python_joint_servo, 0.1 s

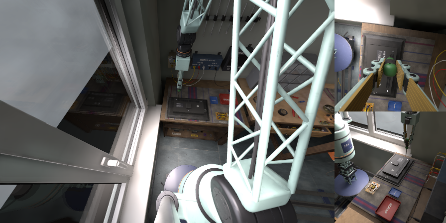R joints -15 36 114 0 30 -75, 700 182 275, 0 0 -100, 100 -1 0, 30. Torso joints 211. Camera 50 217 882, 54 5 -84, 9 -100 0
arm.servo_j([-0.266, 0.623, 1.986, 0.001, 0.532, -1.301])
arm.gripper.move(0.030)
torso.move(0.211)

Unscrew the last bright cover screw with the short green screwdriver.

arm.servo_j([-0.256, 0.612, 2.013, 0.001, 0.515, -0.947])
arm.gripper.move(0.000)
